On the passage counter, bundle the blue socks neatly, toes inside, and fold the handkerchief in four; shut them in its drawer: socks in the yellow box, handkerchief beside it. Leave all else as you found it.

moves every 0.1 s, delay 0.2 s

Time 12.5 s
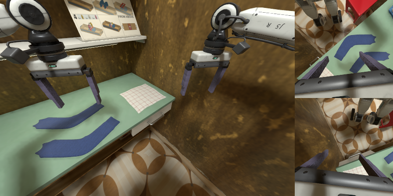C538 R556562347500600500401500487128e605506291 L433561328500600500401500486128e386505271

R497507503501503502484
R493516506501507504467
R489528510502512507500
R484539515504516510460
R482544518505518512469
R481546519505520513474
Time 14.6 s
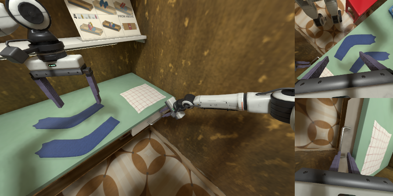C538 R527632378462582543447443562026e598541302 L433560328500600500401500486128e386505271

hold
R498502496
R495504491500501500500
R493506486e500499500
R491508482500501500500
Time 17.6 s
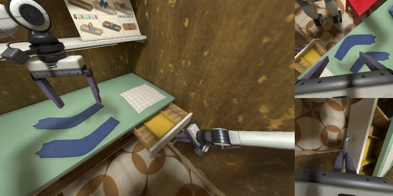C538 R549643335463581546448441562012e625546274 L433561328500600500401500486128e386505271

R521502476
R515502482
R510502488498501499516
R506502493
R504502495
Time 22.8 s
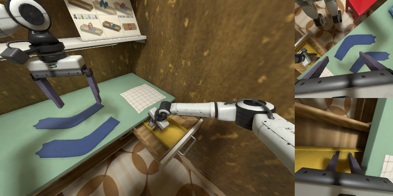C538 R507645359478594526440466573038e583555307 L433561328500600500401500486128e386505271

R496500496
R496500496
R496500496
R496500496
R496500496
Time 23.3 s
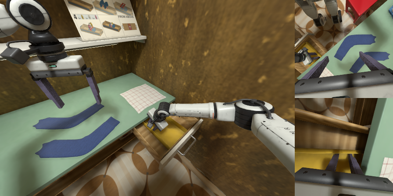C538 R504645357478594526440466573038e582555307 L433561328500600500401500486128e386505271

R496500497
R497500498
hold
hold
hold
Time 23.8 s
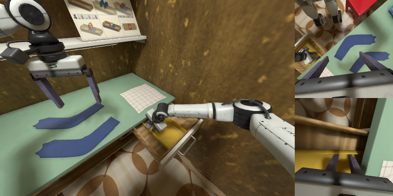C538 R503645356478594526440466573038e581556308 L433561328500600500401500486128e386505271

R497500498
R494500495
R490500492
R488500490
R488500490
R490500491
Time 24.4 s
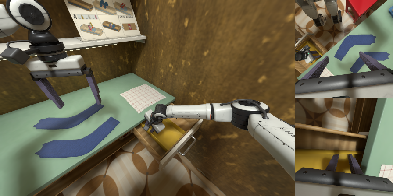C538 R499644353478594526440466573038e580556308 L433561328500600500401500486128e386505271

R494499494
R500495497
R506485497
R510473495
R513463491e520477499
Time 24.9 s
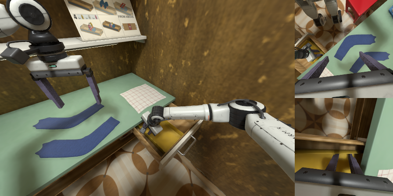C538 R497643350478594526440466573038e578556308 L433561328500600500401500486128e386505271

R515457487
R517455485499498498500
R518456484499495496500
R520463484498488490500
R523472484497481484500
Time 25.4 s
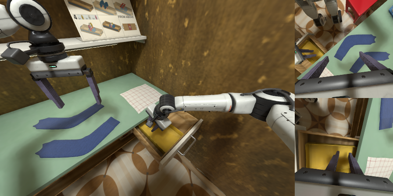C538 R504621343479594526438467571038e589545307 L433561328500600500401500486128e386505271

R525476485497477481500
R525479485497476481500
R520483488497480484500
R515487492498486488500
R508493496499493493500
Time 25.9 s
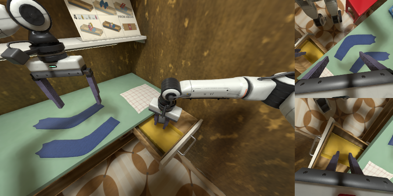C538 R517606335499598518410492544038e591532307 L433561328500600500401500486128e386505271

hold
hold
hold
B501500503
B503500513
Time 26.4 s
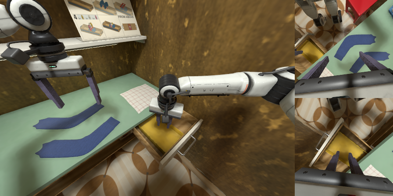C538 R520604333506598517406500535038e589529308 L433561328500600500401500486128e386505271

B508500527
B513500541
R499501501 L498501500 B516501552
R499500501 B518501561
B520501568
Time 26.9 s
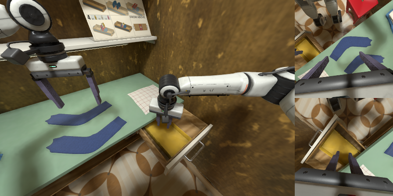C538 R520604333506598516406500535038e591529305 L433561328500600500401500486128e387505272

R499500500 B522502571
B522502571
L499500500 B521501569
B519501564
B516501555
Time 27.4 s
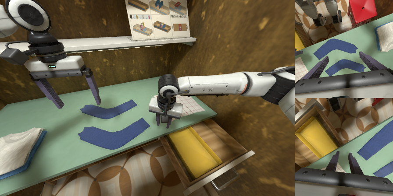C538 R519604333506598516406500535038e591529304 L433561328500600500401500486128e388505272

B513501544
L501500500 B510500532
R501499500 B506500519
B504500505
R502500499 L501499500 B513500496
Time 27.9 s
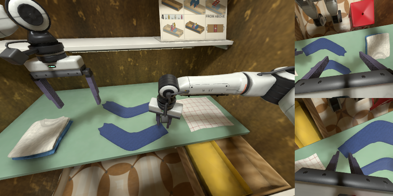C538 R519604333507598516406500535038e589529307 L433561328500600500401500486128e386505271

B529500491
B542500489
R499502503 B546499488
B541499489
B528500492
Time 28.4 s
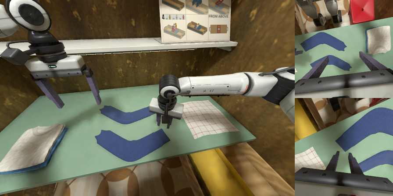C538 R520604333506598517406500535038e589529305 L433561328500600500401500486128e386505267

hold
hold
hold
hold
hold
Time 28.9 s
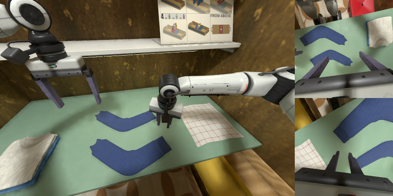C538 R520604333506598516406500535038e589529308 L433561328500600500401500486128e386505271

hold
hold
hold
L500501500500500500460
R500501499499496500500 L500508500501502500460
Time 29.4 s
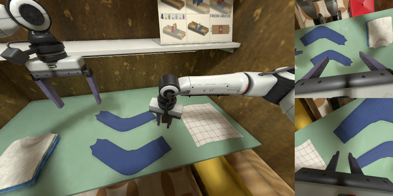C538 R520604333506598516406500535038e589529308 L433561328500600500401500486128e386505271

R500503497498491501500 L500517500502504500460
R500505495497485501500 L500531500503507500500
R500507493496480501500 L500543500504510499500
R500508492495477501500 L500550500505511499460e487521495
R500509491495475501500 L500552500505511499460e489520495
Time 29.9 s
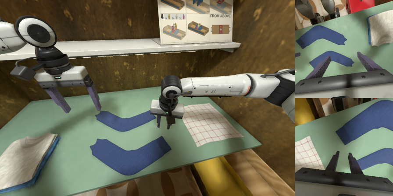C538 R520605332503599514402500518038e590530307 L433571328500600503400500495101e384509270

R501509491495474501500 L501552501505512499467e490522496
R502509491494475500500 L500552500505512498500e491523496
R502509490495477499500 L500550498505511498500
R503511488495479499500 L500546495505510499500
R505513485497485500500 L499537489503507499500
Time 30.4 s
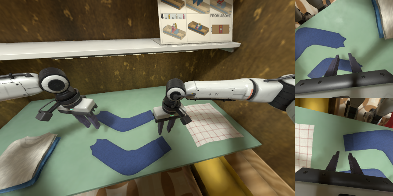C538 R520610327497600503404498472038e594533305 L433600328505599512401503517038e378521268

R507514482498492500500 L498528484502504499500
R506512484 L498518485
R503509489500499500500 L498510489
L499504495
R501501499
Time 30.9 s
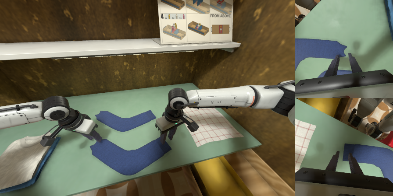C538 R523617319497600498411497454038e597536304 L432616322507598516404503527038e373530264

L500500500
L500500500
R500500500
R500502500 L501502500
R500505501 L501504500
R500506501500500499500 L501506499
R500506500 L500506500
